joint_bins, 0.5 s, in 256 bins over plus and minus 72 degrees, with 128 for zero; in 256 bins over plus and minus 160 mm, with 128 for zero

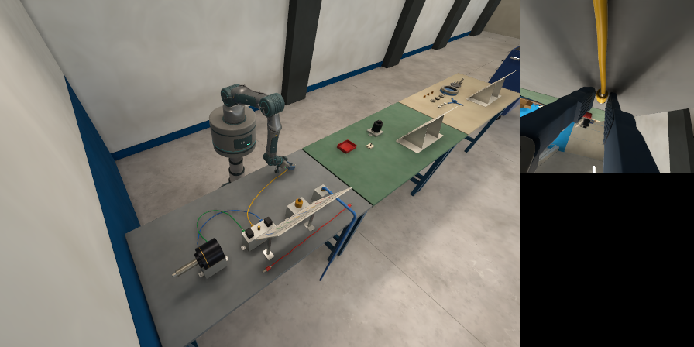R joints -8 69 115 -81 -51 -6, 430 247 19, -3 77 -64, -100 -4 -1, 21. Torso joints 369. Base. Camera 1365 -582 1196, -59 36 -72, 50 86 2

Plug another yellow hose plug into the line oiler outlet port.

128 128 128 128 128 128 1 128 128 128 128
